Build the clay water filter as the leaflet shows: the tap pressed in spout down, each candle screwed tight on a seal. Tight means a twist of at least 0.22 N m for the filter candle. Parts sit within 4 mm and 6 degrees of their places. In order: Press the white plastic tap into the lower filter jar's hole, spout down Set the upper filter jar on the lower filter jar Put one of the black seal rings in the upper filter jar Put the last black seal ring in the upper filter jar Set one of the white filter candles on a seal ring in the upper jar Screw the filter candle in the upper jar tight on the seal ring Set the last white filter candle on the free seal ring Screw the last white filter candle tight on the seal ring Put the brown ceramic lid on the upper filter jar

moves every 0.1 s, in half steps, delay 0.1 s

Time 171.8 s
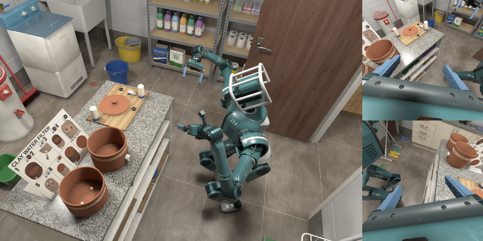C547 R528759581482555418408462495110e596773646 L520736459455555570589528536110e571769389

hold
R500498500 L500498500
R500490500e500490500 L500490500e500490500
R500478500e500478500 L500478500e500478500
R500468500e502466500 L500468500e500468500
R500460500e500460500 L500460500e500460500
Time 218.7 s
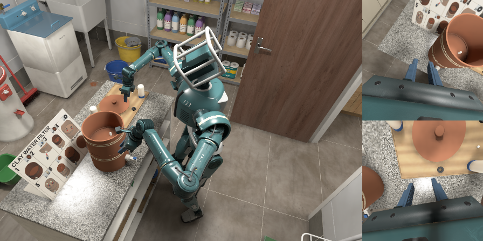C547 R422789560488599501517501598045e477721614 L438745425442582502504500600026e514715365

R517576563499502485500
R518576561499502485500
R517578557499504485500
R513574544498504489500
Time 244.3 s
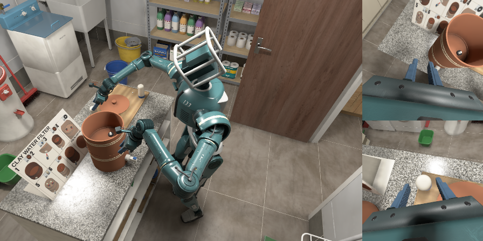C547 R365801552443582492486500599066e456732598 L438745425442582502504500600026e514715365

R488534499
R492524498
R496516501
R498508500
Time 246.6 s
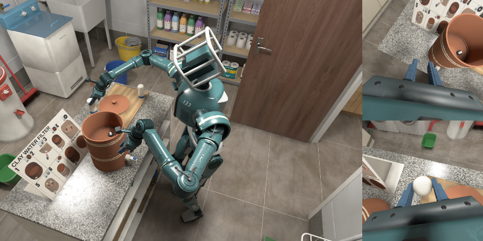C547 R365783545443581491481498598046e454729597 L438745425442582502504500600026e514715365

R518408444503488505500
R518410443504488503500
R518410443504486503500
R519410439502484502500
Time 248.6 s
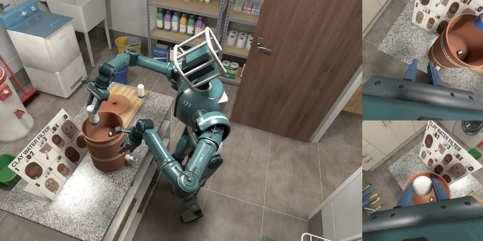C547 R399726465460582458428500569046e435706557 L438745425442582502504500600026e514715365

R512582482e496530501
R506582493
R502578498
R500560502
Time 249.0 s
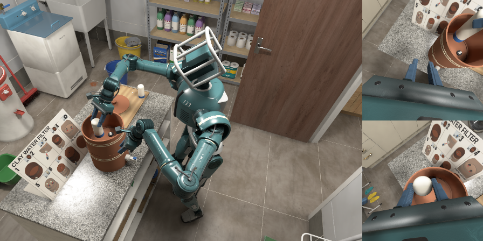C547 R402743459461582457426500567046e434713556 L438745425442582502504500600026e514715365

R500538500
R500518500
hold
hold
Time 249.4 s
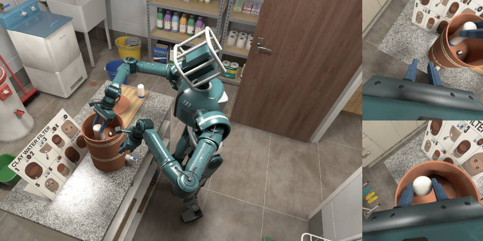C547 R402753459461582458426500567046e434718557 L438745425442582502504500600026e514715365

hold
hold
R500496500
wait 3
R500510500
R500522500
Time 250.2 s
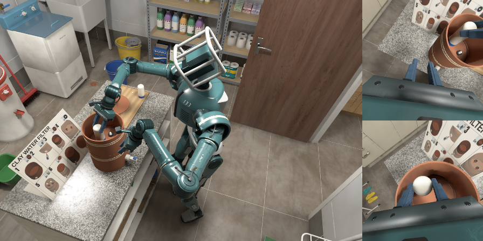C547 R402752459461582458426500567046e434718557 L438745425442582502504500600026e514715365

R498536502
R498542502500498498500
R500536500
R500524500
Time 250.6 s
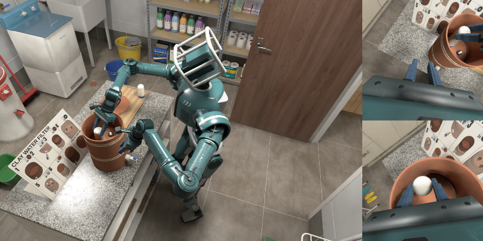C547 R402759459462582457425500567046e434721557 L438745425442582502504500600026e514715365

R500516500
R500514500
R500512500
R500508500
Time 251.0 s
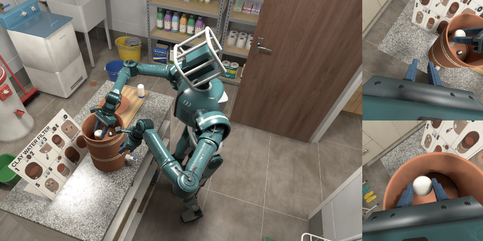C547 R402764459463582457425500566046e434723557 L438745425442582502504500600026e514715365

hold
hold
R500502500500500500515
R500502500500500500513
hold
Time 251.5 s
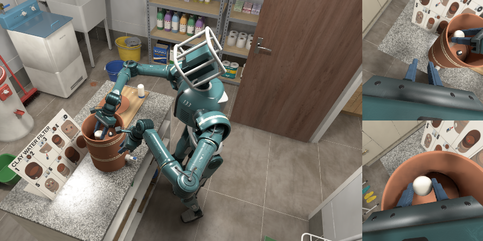C547 R402765459463582457425501566048e434724557 L438745425442582502504500600026e514715365

hold
R500502502502500498500
R500504502508500493500
R500504500515500489500
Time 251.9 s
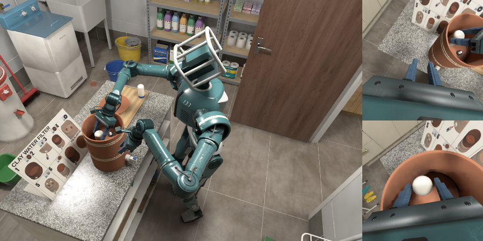C547 R402765460463583458425501566059e434724557 L438745425442582502504500600026e514715365

R502506498520500482500
R502508500523500478500
R502508502525500479500
R502508502525500479500
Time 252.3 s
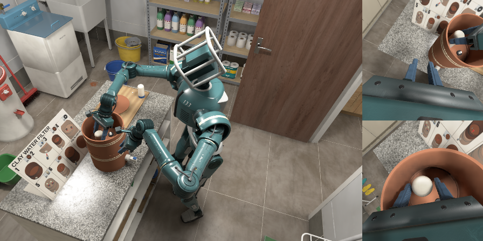C547 R402766460473591469425501566059e433722550 L438745425442582502504500600026e514715365

R502508502525500479500
R502506502525500479500
R502506502525500479500
R502506500521500480500
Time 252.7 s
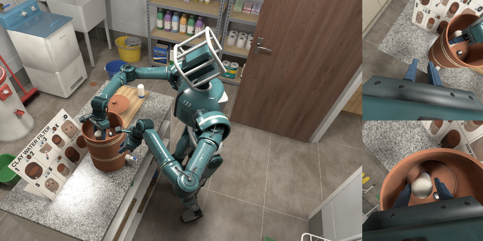C547 R402768460489599487425500566059e433719538 L438745425442582502504500600026e514715365

R502504500515500485500
R502500502510500492500
R502500502505500497500
R500500500
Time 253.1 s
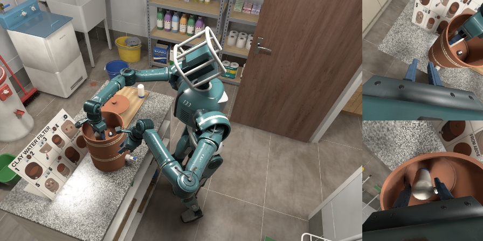C547 R403769460500600499425501566059e434718529 L438745425442582502504500600026e514715365

hold
hold
hold
R500500500500502500500
R500500500502502500477
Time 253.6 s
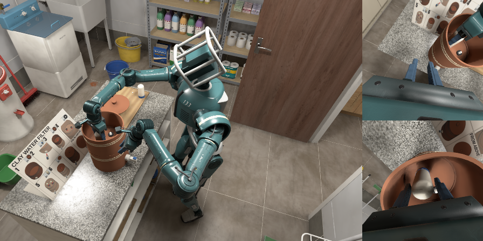C547 R403769460501600500425501566059e434718528 L438745425442582502504500600026e514715365

hold
R500500500
hold
hold
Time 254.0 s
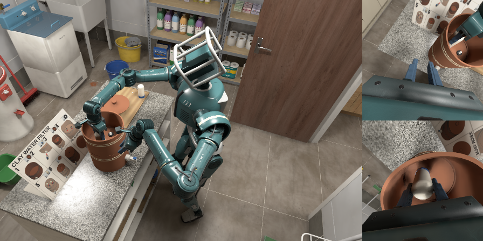C547 R403769460501600501426500567046e435718528 L438745425442582502504500600026e514715365

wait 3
R502502500
hold
hold
R502502500500546502500
R502502500500592502500
R502502500500612502500
R502502500500614502500
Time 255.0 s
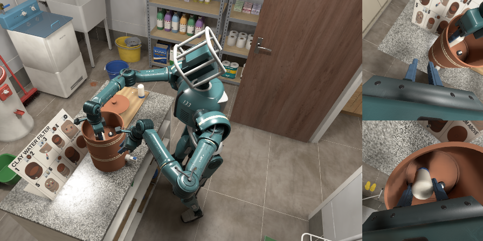C547 R403769460501600501460500592046e435718528 L438745425442582502504500600026e514715365

R502502500500612502500
R502502500500612502500
R502502500500614502500
R502502502500614502500
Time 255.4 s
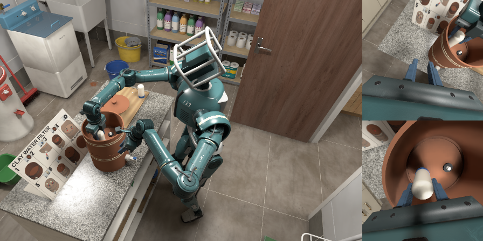C547 R403769460501600501541499591046e435718528 L438745425442582502504500600026e514715365

R502502502500612502500
R502502502500612502500
R502502502500614502500
R502502502500606502500
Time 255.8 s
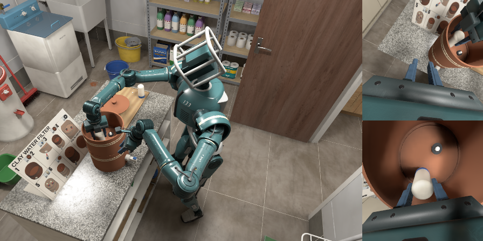C547 R403769460501600500595499532046e434718528 L438745425442582502504500600026e514715365

R502502502502568502500
hold
hold
hold
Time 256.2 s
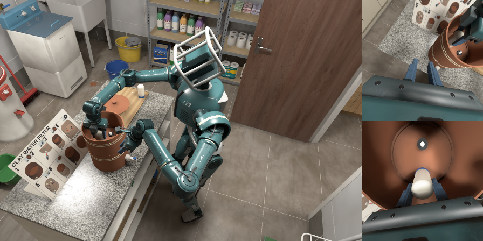C547 R403769460501600500600499492046e434719528 L438745425442582502504500600026e514715365

R500500500500500500500
hold
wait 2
R500500500500500500514
R500500500500500500509
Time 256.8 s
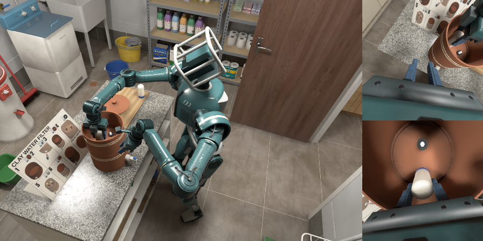C547 R403769460501600500600499492046e435719528 L438745425442582502504500600026e514715365

hold
hold
R500500500502484502500
R502502500502440502500
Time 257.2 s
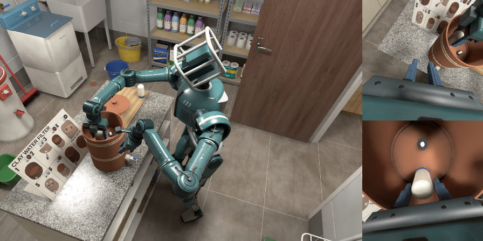C547 R403769460501600500600499492055e435719528 L438745425442582502504500600026e514715365

R502502500500404502500
R500502502500390500500
R500500502500388500500
R500500500502388500500
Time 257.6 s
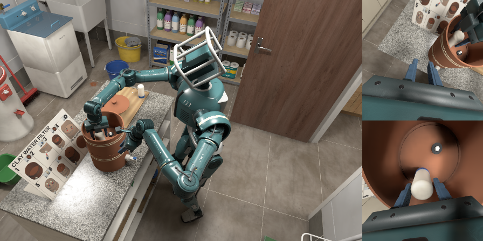C547 R403769460500600500587500550055e434719528 L438745425442582502504500600026e514715365

R500500500502388500500
R500500500502388500500
R500500500500388498500
R500500500500386498500
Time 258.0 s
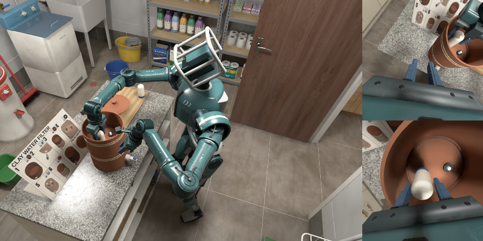C547 R403769460500600501522499598055e434718528 L438745425442582502504500600026e514715365

R500500500500388500500
R500500500500388500500
R500500500500388500500
R500500500500388500500
